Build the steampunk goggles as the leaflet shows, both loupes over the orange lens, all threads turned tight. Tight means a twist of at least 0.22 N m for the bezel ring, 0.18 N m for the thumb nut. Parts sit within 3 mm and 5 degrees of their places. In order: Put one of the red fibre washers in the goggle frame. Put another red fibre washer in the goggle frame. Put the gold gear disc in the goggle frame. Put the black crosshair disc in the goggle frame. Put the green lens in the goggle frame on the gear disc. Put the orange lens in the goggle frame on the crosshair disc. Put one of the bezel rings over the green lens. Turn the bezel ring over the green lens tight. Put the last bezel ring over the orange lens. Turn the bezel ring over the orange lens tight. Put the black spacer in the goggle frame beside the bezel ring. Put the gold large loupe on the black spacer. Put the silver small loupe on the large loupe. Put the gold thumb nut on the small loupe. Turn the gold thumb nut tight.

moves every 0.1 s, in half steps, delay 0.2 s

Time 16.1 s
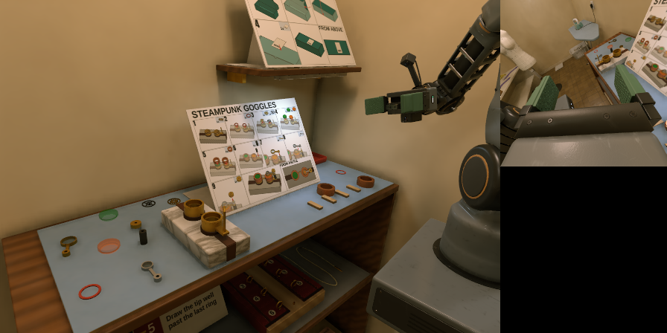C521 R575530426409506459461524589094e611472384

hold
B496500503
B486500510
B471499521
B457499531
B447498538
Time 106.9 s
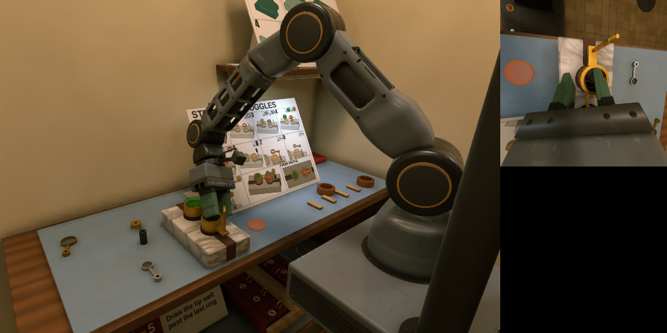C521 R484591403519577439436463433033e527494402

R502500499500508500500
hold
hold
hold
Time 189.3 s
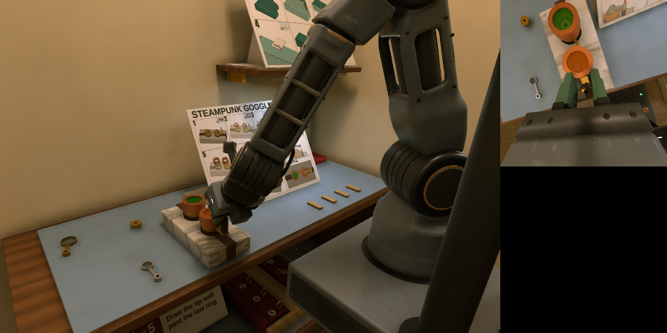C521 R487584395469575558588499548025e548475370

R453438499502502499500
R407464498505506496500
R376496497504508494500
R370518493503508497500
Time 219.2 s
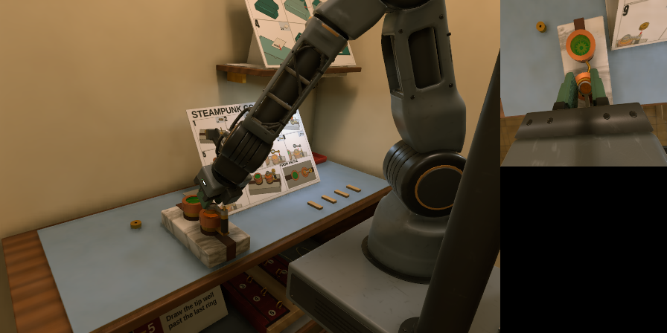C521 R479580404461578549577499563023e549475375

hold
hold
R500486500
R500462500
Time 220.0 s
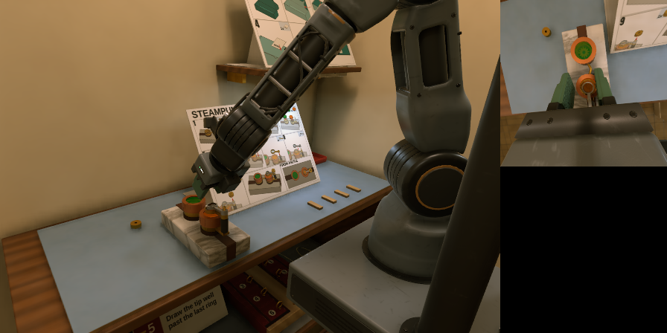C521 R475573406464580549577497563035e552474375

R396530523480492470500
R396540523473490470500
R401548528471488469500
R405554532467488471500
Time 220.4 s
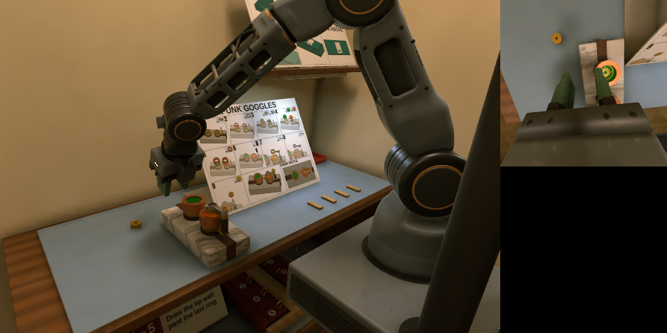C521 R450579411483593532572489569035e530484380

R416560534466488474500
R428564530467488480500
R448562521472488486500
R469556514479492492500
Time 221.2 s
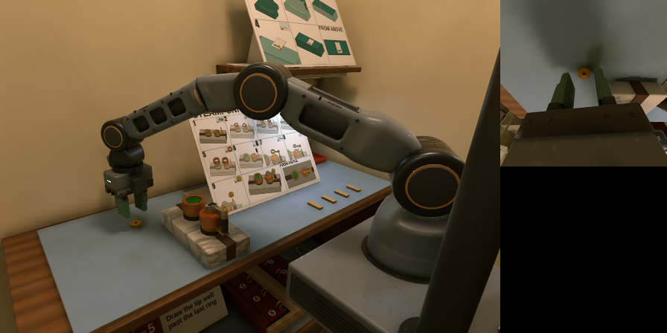C521 R430599419501600499562500579035e505520395

R500506500
hold
hold
hold
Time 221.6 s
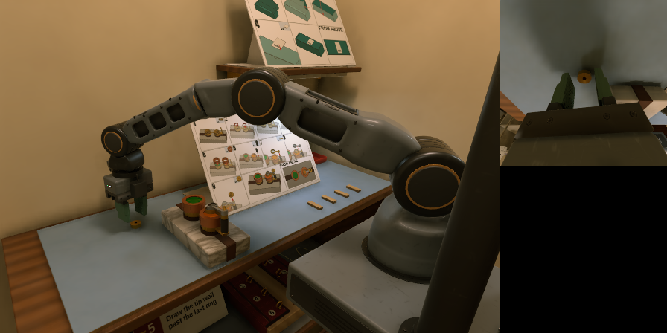C521 R430601419501600499562500579035e504521395

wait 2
R506514495500512500500
R514526492500522500500
R510530493500518500500
R503524497
hold
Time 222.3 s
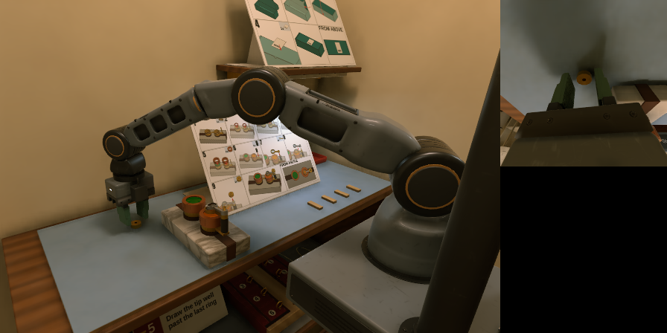C521 R432605418501600499569500572035e504521394

R500504500
hold
hold
R500500500500500500477
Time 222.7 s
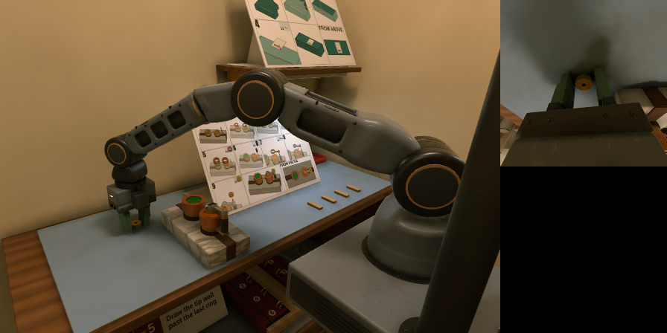C521 R432607418501600499570500572035e504522394

hold
hold
hold
hold
hold
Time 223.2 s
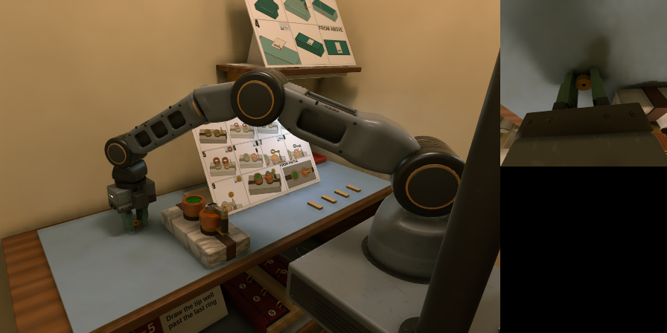C521 R432607418501600499570500572023e504522394

R500498500
R500486500
R504470498502500499500
R511450486507496501500
R524436470512492501500
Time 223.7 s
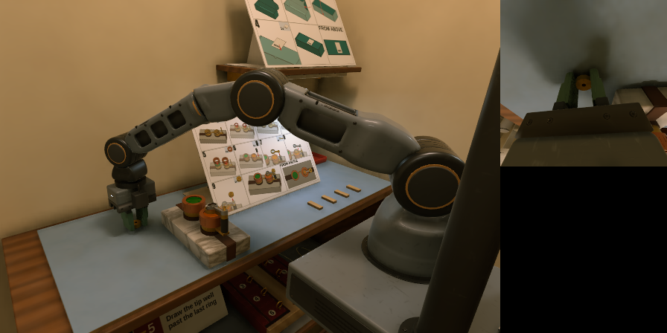C521 R432605418501600499570499572023e505520394

R543424454516486501500
R565424451518484501500
R585426459513482499500
R597430471505482498500
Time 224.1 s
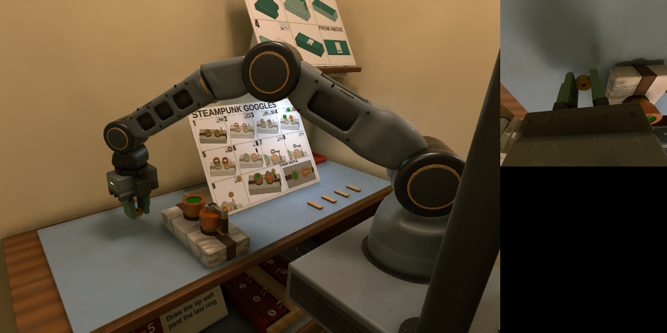C521 R438592411500600509565493576023e513501387

R604438481498484495500
R608444482493484494500
R603452480487486495500
R594464475484488494500
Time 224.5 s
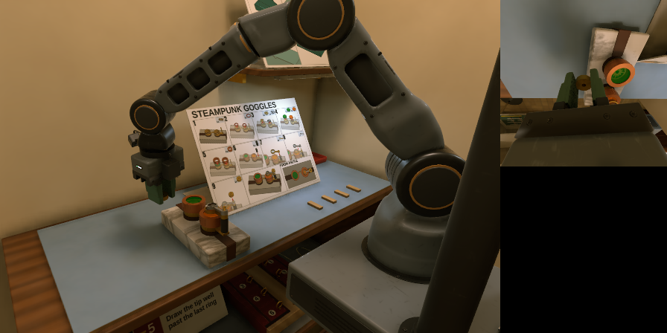C521 R459578405500599512555491583023e532484382

R572482476485490496500
R553500480488492497500
R528512489
R510518498497498499500
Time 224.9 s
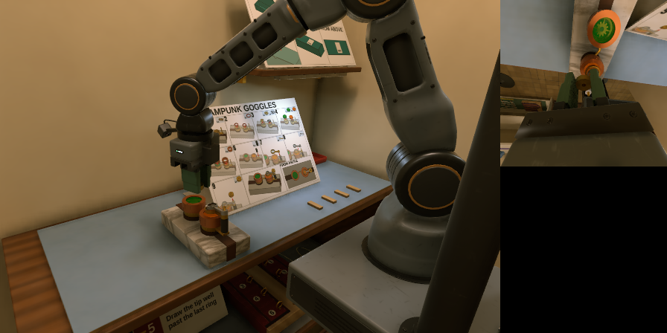C521 R476572399501600502547498588023e545477380

R500516500
R500510500
R500504500
hold
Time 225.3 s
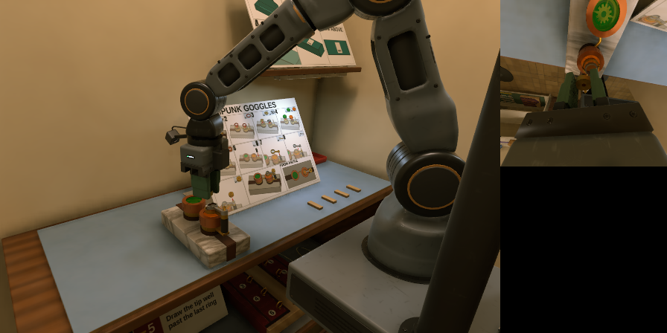C521 R479575399502600500546500589023e544477380

hold
hold
hold
R514500492
R527500483
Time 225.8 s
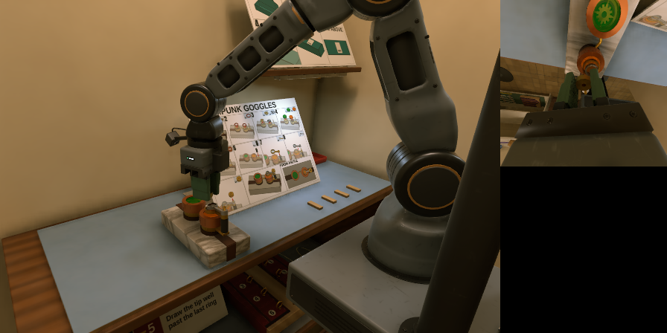C521 R479576399502600500546500589023e544477380

R536500477
R536502477
R528502480
R520502486
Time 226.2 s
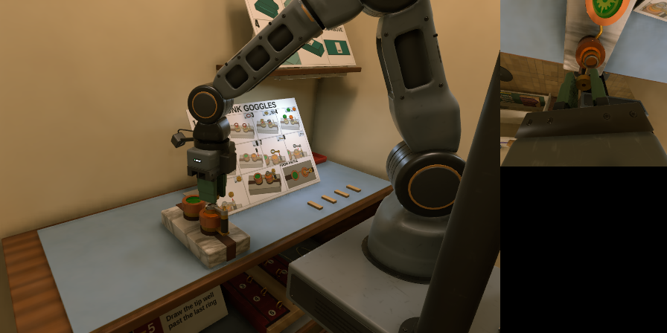C521 R484576395501600500546500589023e549475378

R512504492
R507506497
R504508498
R502510499
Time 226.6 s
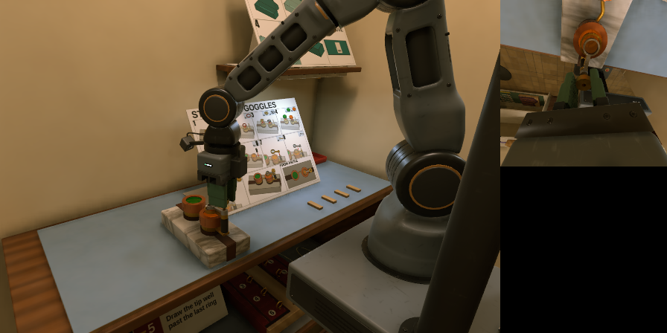C521 R488577392502600500546499589023e551474378

hold
hold
hold
R500504500
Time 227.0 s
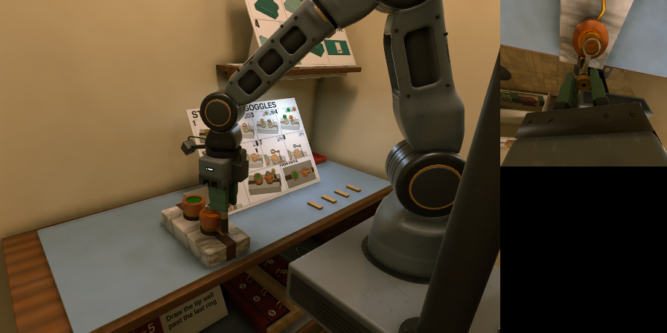C521 R488578392501600500546500589023e551474378

R500510500500504500500
R500508500500530500500
R499504503500560500500
R501504502500590500500
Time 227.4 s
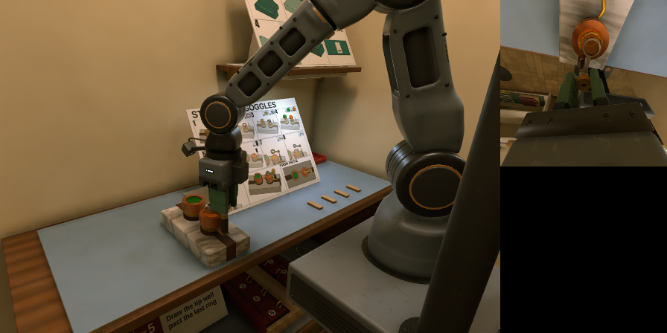C521 R488579392501600500553500585023e550474378

R501504502500612500500
R501504502500622500500
R501504502500624500500
R503502501500626500500
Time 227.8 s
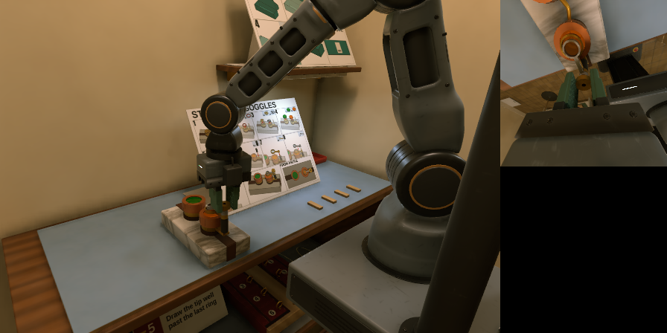C521 R489579392501600500599499517023e550474378

R503502501500626500500
R503502501500624500500
R502502499500624500500
R502502499500624500500
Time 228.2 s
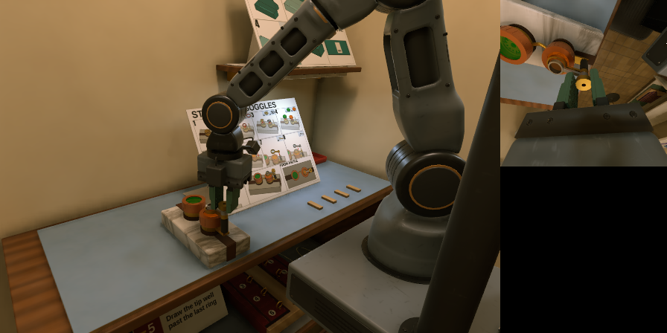C521 R489579392501600500582499442023e551474378

R502502499500622500500
R501502497500624500500
R501502497500624500500
R501502497500624500500
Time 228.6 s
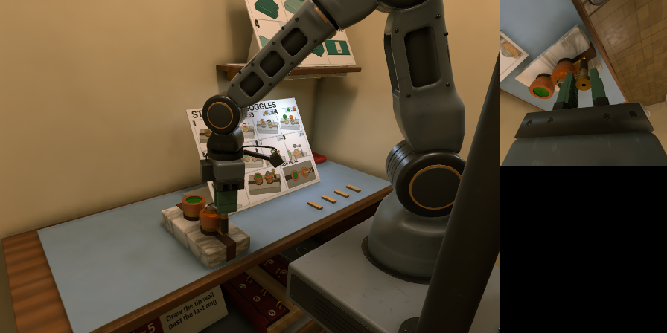C521 R489579392501600500495500400023e551474378

R501502497500624500500
R499502498500624500500
R499502498500624500500
R499502498500624500500
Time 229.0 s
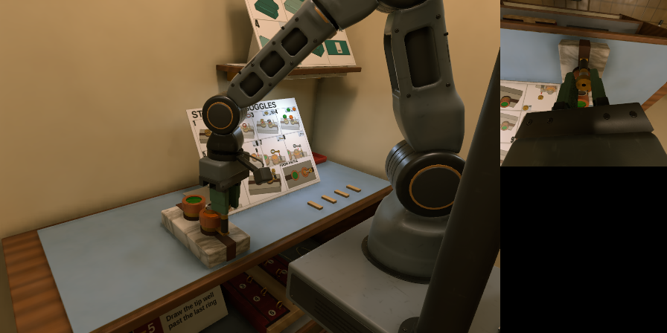C521 R489579392501600500426501433023e551474377

R497502499500624500500
R497502499500624500500
R497502499500624500500
R497502499500624500500
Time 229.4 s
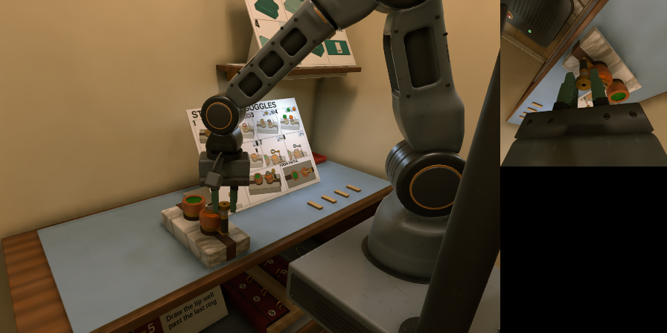C521 R489579392502600500401502515023e550474378

R498502501500624500500
R498502501500622500500
R498502501500620500500
R498502501500598500500
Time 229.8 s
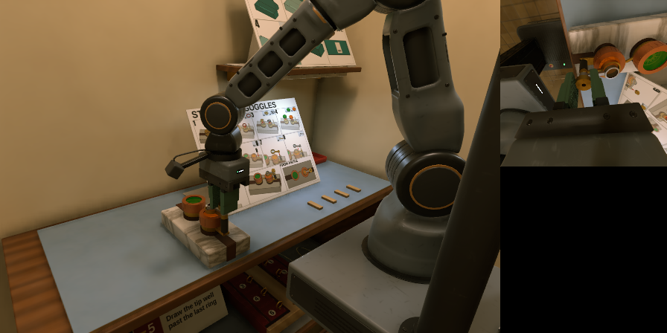C521 R488579392502600500449501586023e550475378

R498502501500570500500
R498502501500538500500
R498502501500514500500
hold
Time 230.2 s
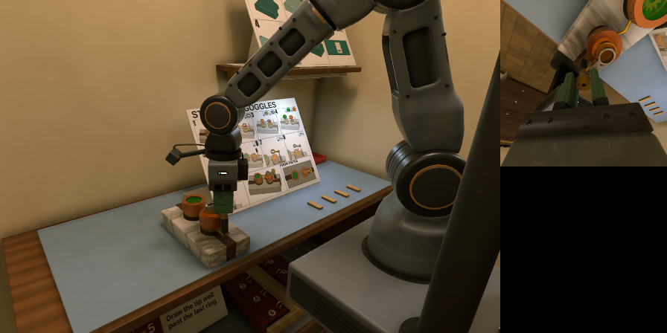C521 R488579392502600500501500600023e550475378

hold
R498502501500500500510
R498502501500500500507
hold
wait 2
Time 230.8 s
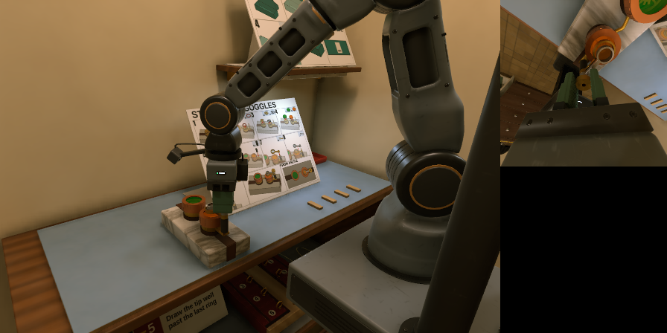C521 R488579392502600500502500600026e550475378

hold
R502498499500480500500
R501500497500444500500
R501500497500412500500
